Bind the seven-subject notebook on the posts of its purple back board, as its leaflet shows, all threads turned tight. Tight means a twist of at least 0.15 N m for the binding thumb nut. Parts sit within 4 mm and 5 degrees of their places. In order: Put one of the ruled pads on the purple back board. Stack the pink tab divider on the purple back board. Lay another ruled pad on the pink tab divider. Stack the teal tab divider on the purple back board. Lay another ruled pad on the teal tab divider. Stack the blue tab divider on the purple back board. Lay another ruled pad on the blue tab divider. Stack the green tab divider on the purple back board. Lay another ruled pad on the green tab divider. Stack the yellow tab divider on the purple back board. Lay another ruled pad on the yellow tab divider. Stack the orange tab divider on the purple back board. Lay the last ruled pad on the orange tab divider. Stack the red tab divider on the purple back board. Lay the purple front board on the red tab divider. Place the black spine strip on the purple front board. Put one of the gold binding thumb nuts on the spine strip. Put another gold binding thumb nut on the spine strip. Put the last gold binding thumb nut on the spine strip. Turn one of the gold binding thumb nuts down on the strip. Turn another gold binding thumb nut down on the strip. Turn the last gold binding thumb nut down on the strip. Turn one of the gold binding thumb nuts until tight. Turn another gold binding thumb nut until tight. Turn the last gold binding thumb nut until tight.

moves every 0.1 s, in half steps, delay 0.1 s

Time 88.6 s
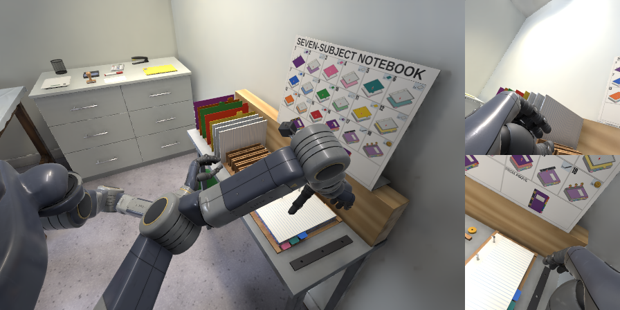C536 R546608340482597514590510543096t515488623i521606624m504606625r487607622l472604602e469598318 L484635413585505553539561432010t515466625i521441626m504440625r488440622l473438609e383665397

L449488605474492480500e455494492
L449490605474490480500e463494494
L449490605474490480500e471494493
L449488605474490478500e485518476
L449488605474490478500e502538464
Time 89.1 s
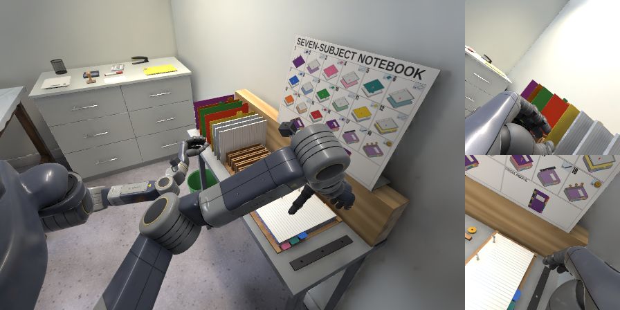C536 R546608340482597514590510543096t515488623i521606624m504606625r487607622l472604602e469598318 L470632444581501559555533423010t515466625i521441626m504440625r488440622l473438609e371663394

L450490603474492480500e517534471
L457492597475492482500
L468492585479492485500
L485492566486494489500
L501494548492496492500
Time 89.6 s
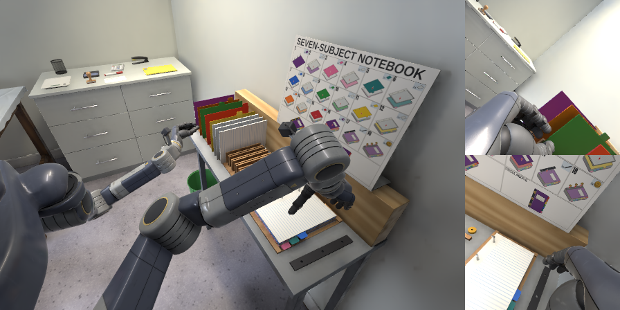C536 R546608340482597514590510543096t515488623i521606624m504606625r487607622l472604602e469598318 L458630471576500565565504424010t515466625i521441626m504440625r488440622l473438609e372667391

L518496529495498497500e534498514
L527498516
L528500511
L523496507
L516498504
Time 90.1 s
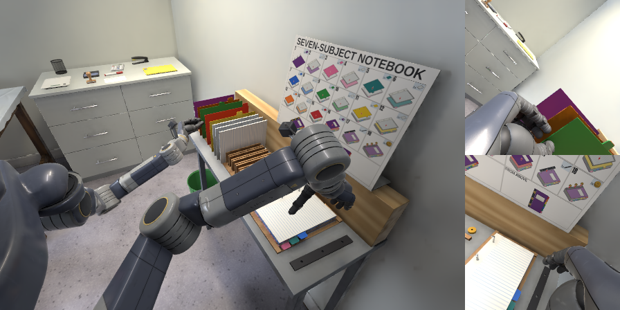C536 R546608340482597514590510543096t515488623i521606624m504606625r487607622l472604602e469598318 L463629479576500565565500424010t515466625i521441626m504440625r488440622l473438609e379665395

L510498502
hold
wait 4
L501498496
hold
hold
